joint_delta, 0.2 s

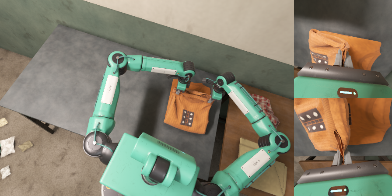R joints 92 36 -91 90 97 -95 -46, 619 -186 156, -13 -2 -99, 98 17 -13, 9. L joints 97 18 -98 87 -76 87 -13, 586 15 154, -13 -2 -99, 98 16 -13, 8. Torso joints 591. Base. Camera -12 56 1175, 42 10 -90, 40 -91 8

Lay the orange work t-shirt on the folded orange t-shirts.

R488483497465495502482496 L487493497469498499475497 B500500500
